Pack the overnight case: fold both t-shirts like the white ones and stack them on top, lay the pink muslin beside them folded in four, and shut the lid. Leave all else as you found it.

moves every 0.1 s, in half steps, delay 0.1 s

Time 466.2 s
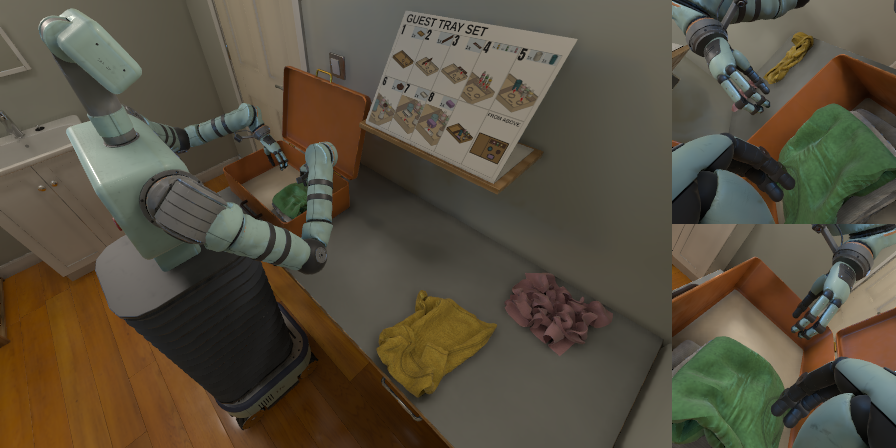C546 R466665456499600503450497587035t513516604i518563606m503564605e473653370 L433668493508600494422510562040t512487604i518435605m503434605e343641503

hold
L500498497500500500500
hold
hold
R508494488500506500500 L509502487499500499500t500498500i500501500m500501500
R517492478500510500500 L518508473t501493500i500504500m500502500
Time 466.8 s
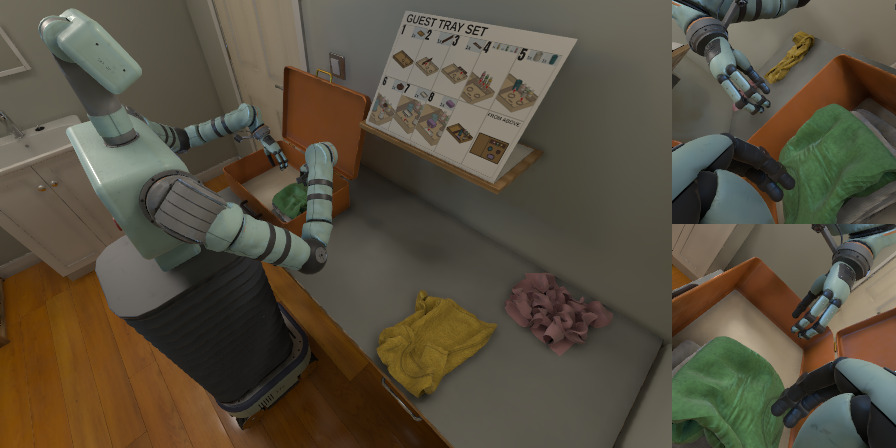C546 R466665456499600503450497587035t513516604i518563606m503564605e473653370 L433668493508599494422510561040t512487604i518435605m503434605e342642503

R527490467501512501500 L526514462498500496500t500498500i500502500
R533488460501514501500 L532518456t501495500i500503500e528530474
R537490455500516500500 L533522454498500496500t501484496i499511498m500506499
R537490455500518500500 L533524454497500495500t500496500i500504500m500504500
R537492455500518500500e503500460 L532528456497500495500t500499501i500503501m500504501
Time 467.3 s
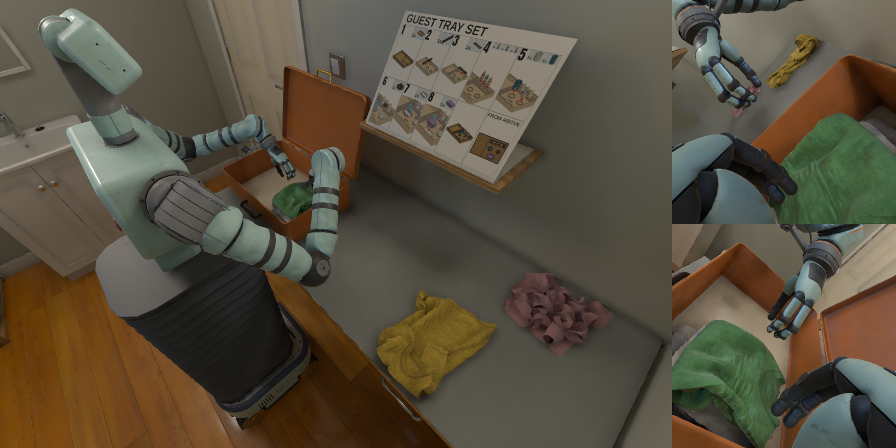C546 R475663446499600504463496593035t513516604i518563606m503564605e476652361 L441674482511599491422514561022t513476603i518443604m503439605e348648498

R537494455500516500500e501502460 L530530457497500495500t499502502i500501501m500504501
R537496453500518500500e499500459 L529534459497500495500i500503500m500505500
R537498453499520499500e498498458 L526538462t500496499i500504499m500502499
R540498452499520499500e499498459 L525540463497500497500t502482495i500512497m500506498
R539498454500520500500e496498459 L526538465497500497500t500497500i500503500m500504500
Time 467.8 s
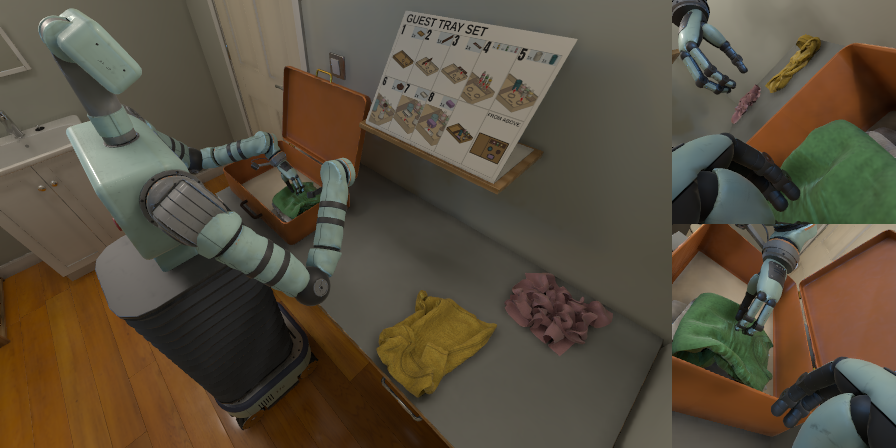C546 R486663434499600504480496598035t513516604i518563606m503564605e476653349 L450684471515598489423518561017t513475604i518447605m503444605e355655489

R539498454500524500500e495498461 L530530460498500496500t500494498i500503499m500503499
R537498455500526500500e492498464 L534522456t499506502i500496502m500500501
R531498463500522500500e491500471 L540514452t500499500i500501500m500501500
R524496470499518499500e493498478 L541502451t501489496i499508497m500504499
R519498476499518499500e493500483 L527484467t502480492i499513495m500507498
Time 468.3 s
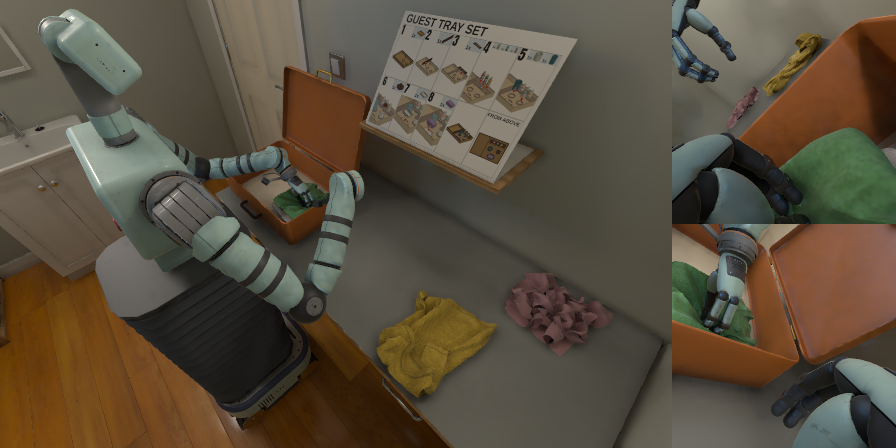C546 R496663422500600504501496600035t513516604i518563606m503564605e474652338 L460691459516598487423521561007t513470603i518451605m503448604e363659481

R515498481500518500500 L509466487t502485494i500509497m500505499
R509498487500516500500 L497450500500494500500t501495498i500503499m500501500
R505496491500516500500 L491438508501488501500t501507502i500497501m500496501
R504496493500514500500 L485438516501482501500t500513504i500492502m500493502
R503498494500512500500 L481444521500474503500m500495502
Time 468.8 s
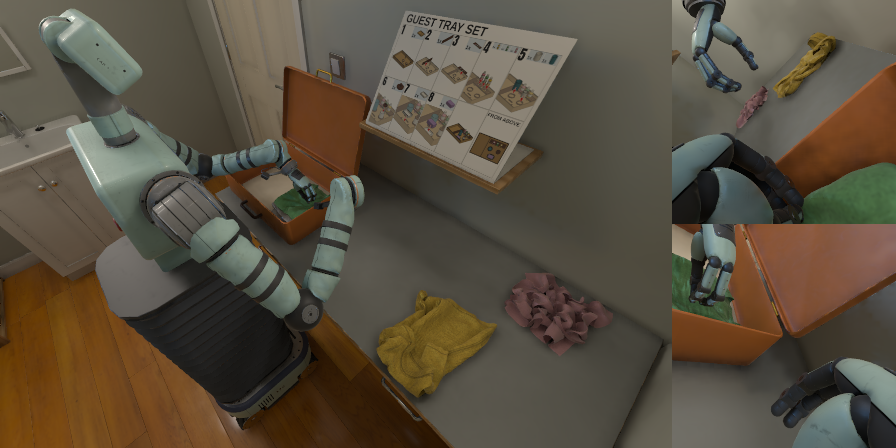C546 R500663418500600504517496598035t513516604i518563606m503564605e472653334 L462680458516598489419520556000t513464602i518453604m503451604e367657482

R503500494499512499500 L476450530502470504500t500510502i500493501m500495501e482498511
R501500496499512499500 L472454534502470504500i500497500m500498500
R501500496500512500500 L468456541502472504500t500505500i500497500m500497500
R500500497500510500500 L466460544502474504500t500502500
R499500499500508500500 L470470540502478504500t500502500i500498500m500498500
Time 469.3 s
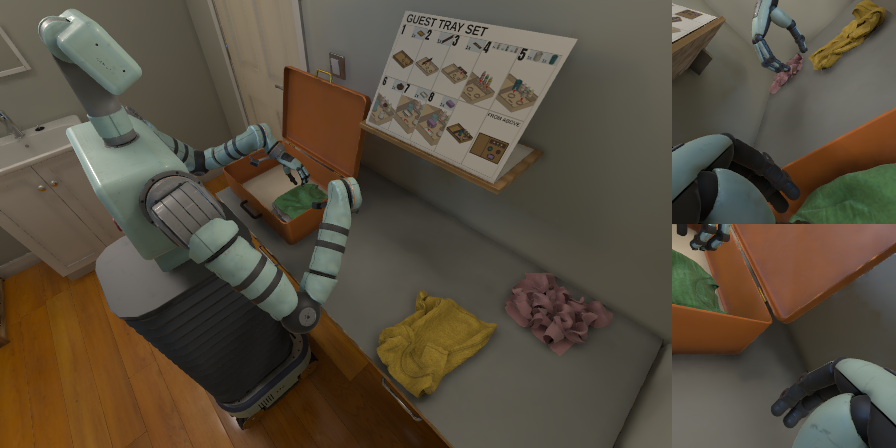C546 R501664416501600503528496596035t513516604i518563606m503564605e471653333 L455667467515599495407516532018t513476604i518445605m503445605e361656487

R497500500500506500500 L477480528502484504500
L488490513501492501500
hold
L497498500
hold
hold
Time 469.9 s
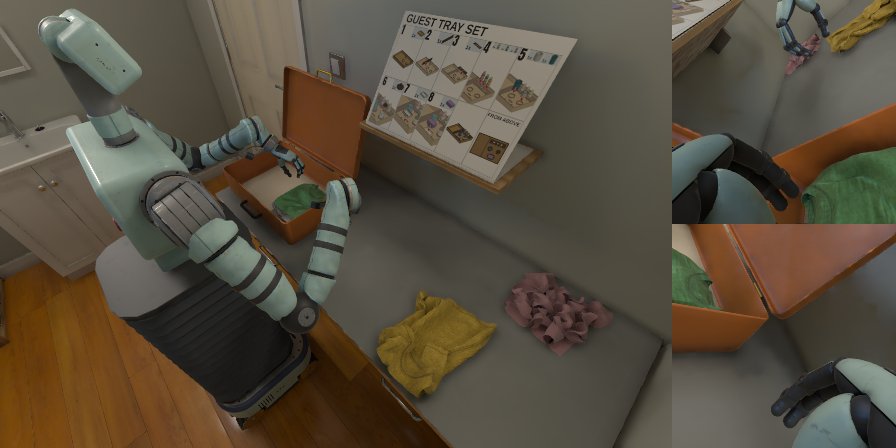C546 R501664417501600503531497595035t513516604i518563606m503564605e470654333 L451664473514599497404514523021t512477604i518443605m503444605e357654490

hold
R496496499
hold
L497496500
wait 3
L500500497500498500500t500502500i500499500m500498500
L501502496500496503500t500503500i500497500m500497500
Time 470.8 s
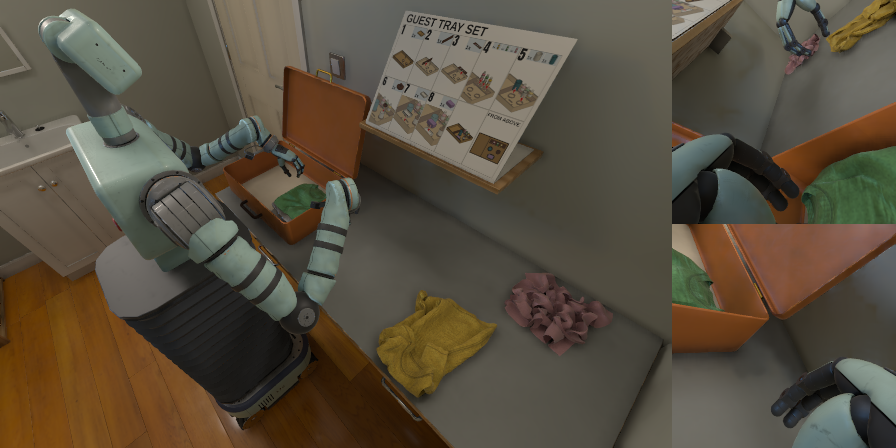C546 R501664417501600503531497595035t513516604i518563606m503564605e470654333 L451664473514599497404514523021t512477604i518443605m503444605e357654490

L503506494500494503500t500504500i500496500m500496500
L504510493500494503500i500498500m500498500
L504514493502494504500t500505500i500496500m500496500
L504518493502492504500t500503500i500498500m500498500
L504522493499492504500t500505500i500495500m500495500
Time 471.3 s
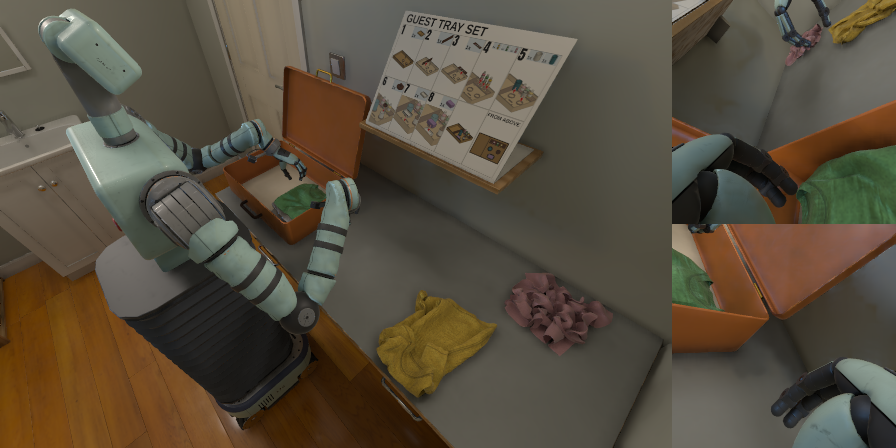C546 R501664416501600503531497595035t513516604i518563606m503564605e470654333 L452667471510599499402510517031t512483604i518439605m503439605e359656487

L504524493499492504500t500502500i500498500m500498500
L503528494502492504500t500506500i500494500m500494500e503514479
L503530494502494504500t500502500i500498500m500498500
L503532494500494503500t501506500i500494500m500494500
L504532493500492503500t501502500i500498500m500498500
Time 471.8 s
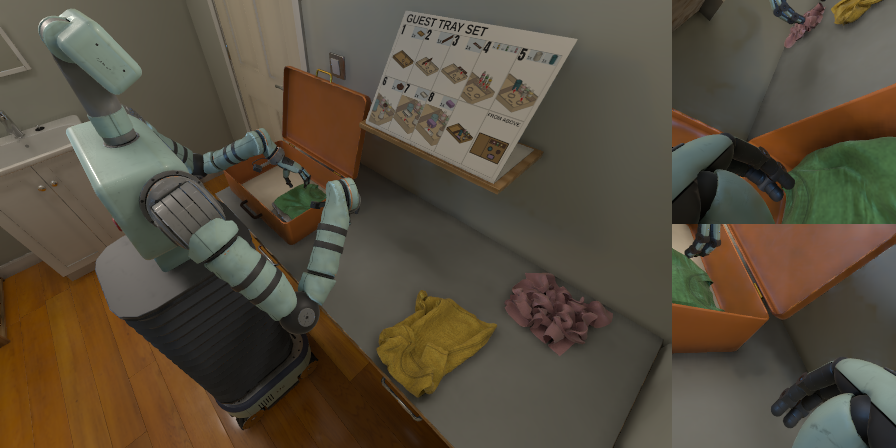C546 R501664416501600503531497595035t513516604i518563606m503564605e470654333 L454675470506600499401506511041t512488604i518433605m503433605e360658484

L503534494502492504500t500506500i500494500m500494500
L503536494502490504500
L503542494500486506500t500504500
L500546494500484506500
L498536496500490503500
